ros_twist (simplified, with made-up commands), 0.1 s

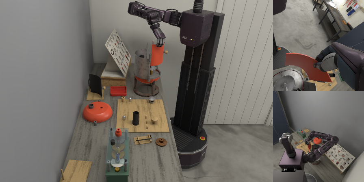R 331 -92 412, -9 -12 -99, 9 99 -13, 0, tips 12 35 104, 17 45 105, 4 45 105, -11 41 101, -24 42 92. Base. Camera 1578 812 983, -64 -56 -52, -67 74 3

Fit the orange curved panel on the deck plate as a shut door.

twist: {linear: {x: 0.000, y: 0.001, z: -0.098}, angular: {x: 0.00, y: 0.00, z: 0.00}}
gripper: {position: 0.000}
thumb: {thumb_x: 0.000, thumb_y: 0.000, thumb_z: 0.000}
index: {index_x: 0.000, index_y: 0.000, index_z: 0.000}
middle: {middle_x: 0.000, middle_y: 0.000, middle_z: 0.000}
ring: {ring_x: 0.000, ring_y: 0.000, ring_z: 0.000}
little: {little_x: 0.000, little_y: 0.000, little_z: 0.000}
cmd_vel: {linear: {x: 0.000, y: 0.000}, angular: {z: 0.00}}
